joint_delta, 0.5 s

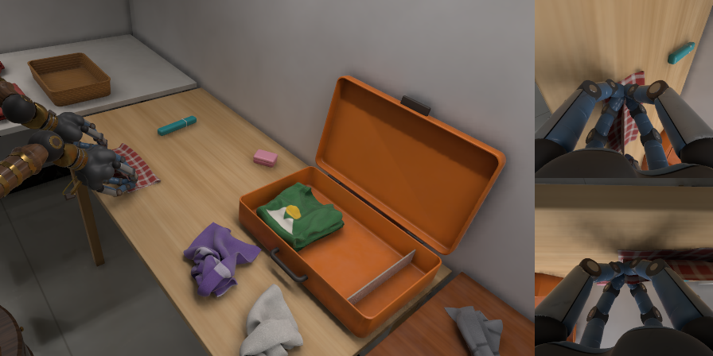R joints 61 19 -99 91 -13 -53 3, 721 -102 35, 71 1 -71, 49 72 50, 3, tips 0 -10 177, 10 0 177, 1 12 178, -7 1 175. L joints 43 54 -123 92 -3 -59 -39, 717 125 34, 71 1 -70, 49 71 50, 0, tips 0 10 177, 10 1 176, 1 -10 177, -10 1 177. Torso joints 499. Base. Camera 369 -1096 850, 54 58 -61, 77 -63 8

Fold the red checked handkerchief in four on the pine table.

R513496486497494505503497t500519487i472501480m499470479r524498482 L503493495498493497505499t500482487i473499480m499528479r529499478 B500500500
